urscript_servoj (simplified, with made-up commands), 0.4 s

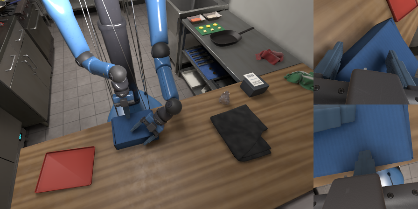R joints -28 -3 113 -13 -92 32, 456 -71 877, 37 -5 -93, -12 -99 1, 0. L joints -10 23 62 52 -75 -46, 572 -45 848, 6 -79 -61, -74 -45 50, 80. Torso joints 709. Base. Camera 920 -63 1553, -57 18 -80, 34 94 -3
right: servoj([-0.4898, -0.0446, 1.9684, -0.2227, -1.6051, 0.5626])
right: rq_move(255)
left: servoj([-0.1763, 0.3935, 1.0832, 0.9096, -1.3123, -0.8001])
left: rq_move(38)
set_torso([0.709])
set_base([0.000, 0.000, 0.0000])

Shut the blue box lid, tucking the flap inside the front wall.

right: servoj([-0.4915, -0.0598, 1.9179, -0.2263, -1.5394, 0.5787])
left: servoj([-0.1785, 0.4133, 1.0699, 0.8963, -1.3323, -0.7723])
left: rq_move(39)
set_base([0.000, 0.000, 0.0001])
